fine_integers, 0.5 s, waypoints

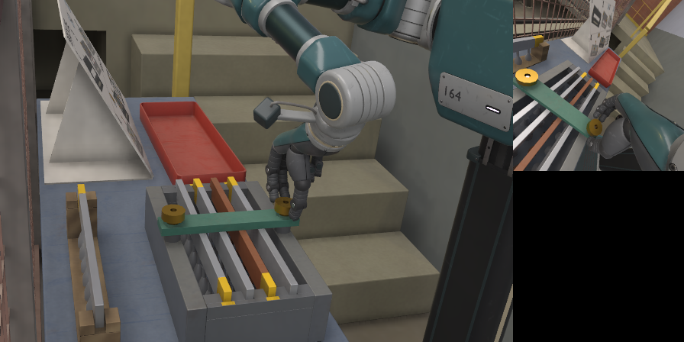R 419 -32 121, 1 0 -100, -26 -96 0, 36, tips 15 21 124, 23 72 126, 6 72 125, -10 40 65, -22 39 59. Base. Camera 968 573 549, -57 -70 -43, -80 59 10
41855,-3161,12060,-31105,4178,-96,3617,1505,2091,12441,2342,7249,12578,637,7167,12483,-984,3965,6505,-2162,3911,5939,0,0,0

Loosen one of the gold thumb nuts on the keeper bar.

42057,-3089,12081,-23360,20915,-7,3606,1553,2066,12442,2395,7249,12580,636,7173,12479,-982,3976,6521,-2119,3908,5912,-14,-3,-4
